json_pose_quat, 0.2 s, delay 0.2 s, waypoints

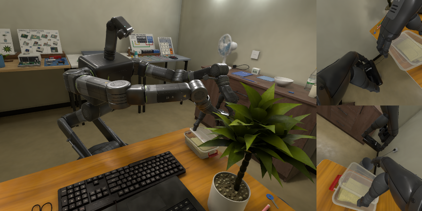R 703 22 106, 0 -2 -100, 56 83 -2, 96, tips 15 -20 119, 21 114 120, 4 114 121, -13 115 117, -28 112 97. L 739 159 138, 0 0 -100, -86 50 0, 58, tips 15 3 126, 15 -95 127, 6 -45 63, -10 -43 56, -22 -42 51. Base. Camera 871 -685 535, -48 76 -43, 83 56 6
{"right": {"position": [0.703, 0.022, 0.106], "rotation": [0.002, 0.291, 0.957, -0.010], "gripper": 0.096, "thumb": [0.015, -0.020, 0.119], "index": [0.021, 0.114, 0.120], "middle": [0.004, 0.114, 0.121], "ring": [-0.013, 0.115, 0.117], "little": [-0.028, 0.112, 0.097]}, "left": {"position": [0.739, 0.159, 0.138], "rotation": [0.000, 0.499, -0.867, 0.002], "gripper": 0.058, "thumb": [0.015, 0.003, 0.126], "index": [0.015, -0.095, 0.127], "middle": [0.006, -0.045, 0.063], "ring": [-0.010, -0.043, 0.056], "little": [-0.022, -0.042, 0.051]}, "base": [0.000, 0.000, 0.000]}

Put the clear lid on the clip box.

{"right": {"position": [0.704, 0.021, 0.067], "rotation": [0.003, 0.295, 0.956, -0.005], "middle": [0.004, 0.115, 0.120], "ring": [-0.012, 0.115, 0.117]}, "left": {"position": [0.740, 0.159, 0.137], "rotation": [-0.002, 0.499, -0.867, 0.002], "gripper": 0.043, "thumb": [0.016, -0.022, 0.128], "index": [0.017, -0.071, 0.128]}, "base": [0.000, 0.001, 0.000]}
